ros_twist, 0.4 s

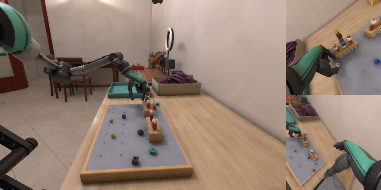R 552 4 426, 0 0 -100, 86 52 0, 96, tips 15 -12 123, 21 106 124, 4 106 125, -13 107 122, -28 104 102. L 545 322 75, 1 -15 -99, -100 0 -1, 20, tips 15 -23 124, 15 -71 126, 6 -43 74, -10 -40 66, -22 -39 60. Camera 576 -359 319, -1 95 -32, 100 1 1

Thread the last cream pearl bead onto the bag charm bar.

right_twist: {linear: {x: 0.000, y: 0.000, z: 0.000}, angular: {x: 0.00, y: 0.00, z: 0.00}}
right_gripper: {position: 0.096}
right_thumb: {thumb_x: 0.000, thumb_y: 0.000, thumb_z: 0.000}
right_index: {index_x: 0.000, index_y: 0.000, index_z: 0.000}
right_middle: {middle_x: 0.000, middle_y: 0.000, middle_z: 0.000}
right_ring: {ring_x: 0.000, ring_y: 0.000, ring_z: 0.000}
right_little: {little_x: 0.000, little_y: 0.000, little_z: 0.000}
left_twist: {linear: {x: 0.000, y: 0.001, z: -0.023}, angular: {x: 0.00, y: 0.00, z: 0.00}}
left_gripper: {position: 0.020}
left_thumb: {thumb_x: 0.000, thumb_y: 0.000, thumb_z: 0.000}
left_index: {index_x: 0.000, index_y: 0.000, index_z: 0.000}
left_middle: {middle_x: 0.000, middle_y: 0.000, middle_z: 0.000}
left_ring: {ring_x: 0.000, ring_y: 0.000, ring_z: 0.000}
left_little: {little_x: 0.000, little_y: 0.000, little_z: 0.000}
